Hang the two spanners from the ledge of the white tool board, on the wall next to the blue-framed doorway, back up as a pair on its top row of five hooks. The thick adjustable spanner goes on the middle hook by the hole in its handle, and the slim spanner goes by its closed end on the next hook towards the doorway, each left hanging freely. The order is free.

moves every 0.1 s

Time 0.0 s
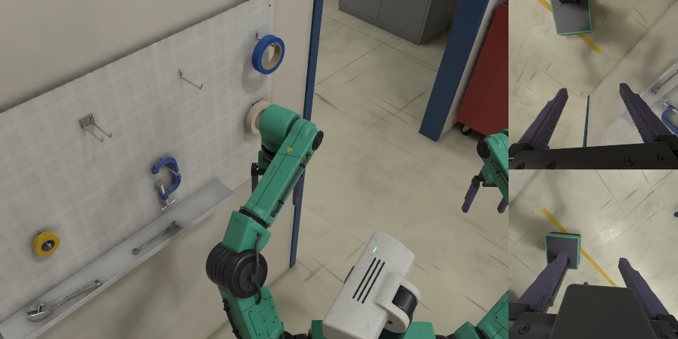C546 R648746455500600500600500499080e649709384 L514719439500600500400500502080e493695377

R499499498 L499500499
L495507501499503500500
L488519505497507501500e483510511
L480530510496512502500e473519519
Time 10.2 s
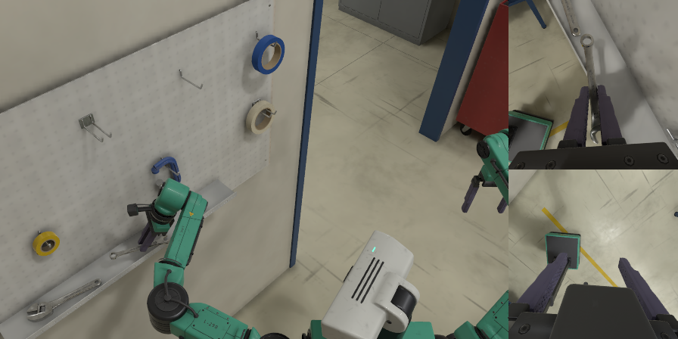C546 R648745455500600500600500499080e649709384 L422788456453588495466487593013e455746385

L538483486499513506500
L536484499499515508500
L533486508499516508500
L530488512500517508500
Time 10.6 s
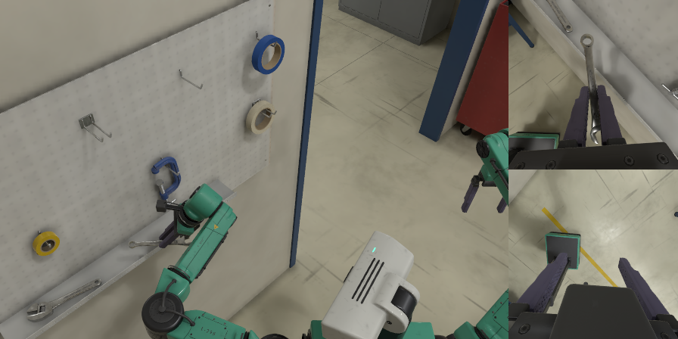C546 R648746455500600500600500499080e649709384 L439780456443582508492485599013e453747380

L529488512500517508500
L529487512500517508500
L529487512501517508500
L529486513501517508500
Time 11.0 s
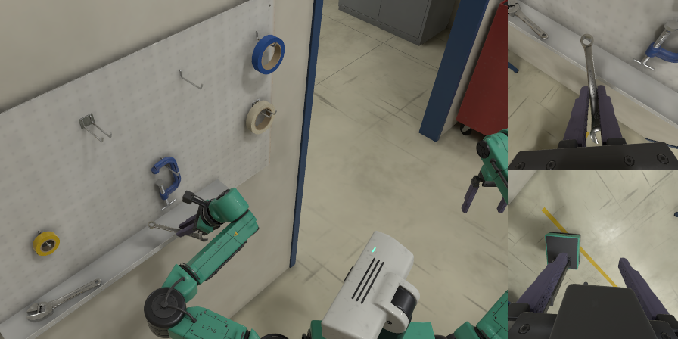C546 R648745455500600500600500499080e649709384 L451775462437574525520485597013e454746382

L529484514500517509500
L529480515501517509500
L529476515501517508500e506490510
L528470515501517508500e507487510
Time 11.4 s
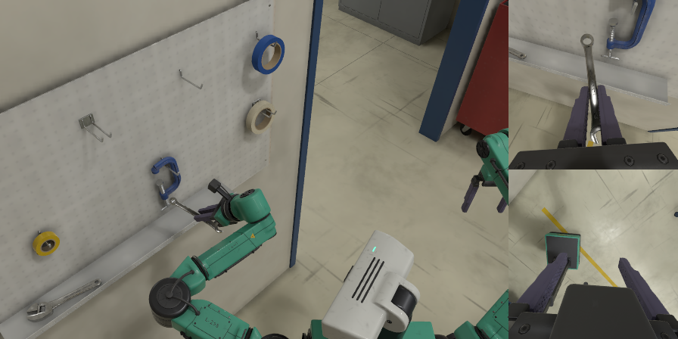C546 R648746455500600500600500499080e649709384 L462767468436566540543488589013e456743386

L528463515502517508500
L525456514503515507500
L520451513503513507500
L515448511502510505500
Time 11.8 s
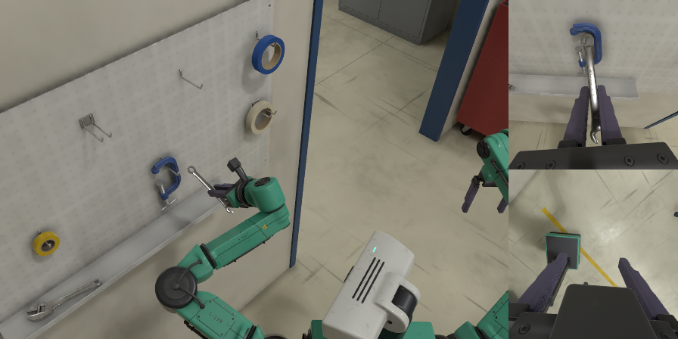C546 R648746455500600500600500499080e649709384 L474746476441557557565493575013e460737391

L511446510503508504500
L508446508503506503500e512480506
L506445507503505503500e514478505
L505445507503505503500e516479506
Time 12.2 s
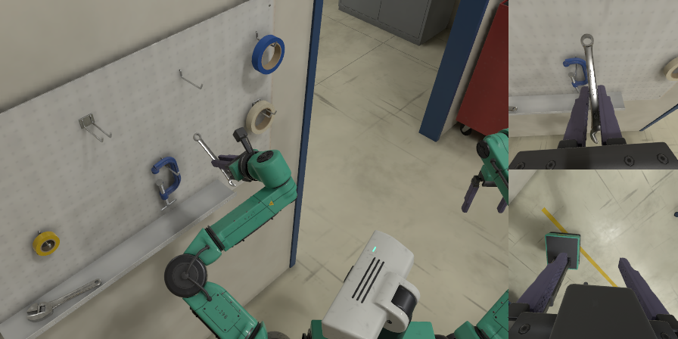C546 R648746455500600500600500499080e649709384 L477722480444552564572494569013e465728394

L504445508503505502500e518479507
L502446510503504502500e521478507
L499448512503503502500
L497453512503502502500
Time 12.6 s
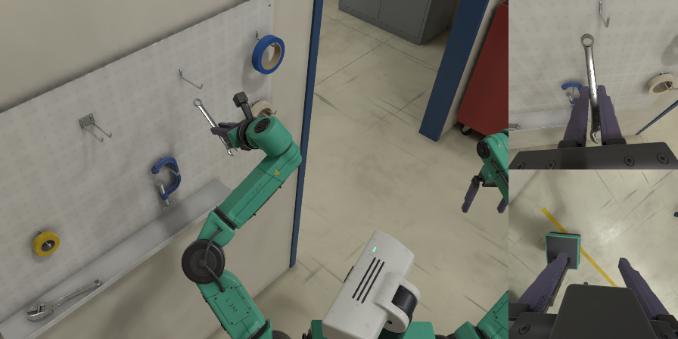C546 R648746455500600500600500499080e649709384 L478699485446550568576493565013e475718397

L496461510502502501500
L497476505
hold
hold
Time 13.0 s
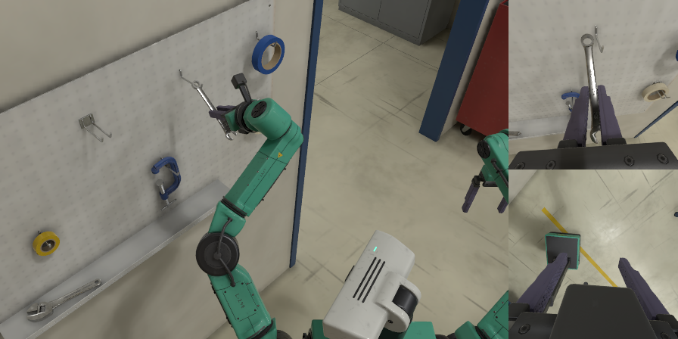C546 R649746455500600500600500499080e649709384 L477691488447549569577493564013e482713399

hold
hold
hold
L500500499
